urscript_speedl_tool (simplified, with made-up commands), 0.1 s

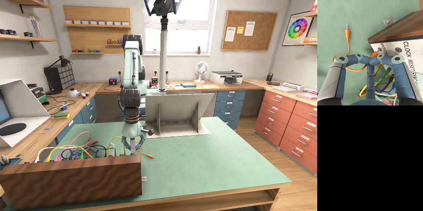R -109 437 528, 0 100 -4, -79 -2 -61, 1, tips 0 -9 133, 6 3 130, -8 6 134. Base. Camera 1339, 0 38 93, 100 -1 0

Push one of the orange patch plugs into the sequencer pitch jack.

speedl(in_tool([-0.009, 0.009, 0.011, 0.00, 0.00, 0.00]), a=5)
rq_move(255)
set_thumb([0.000, 0.000, 0.000])
set_index([0.000, 0.000, 0.000])
set_middle([0.000, 0.000, 0.000])
set_base([0.000, 0.000, 0.00])
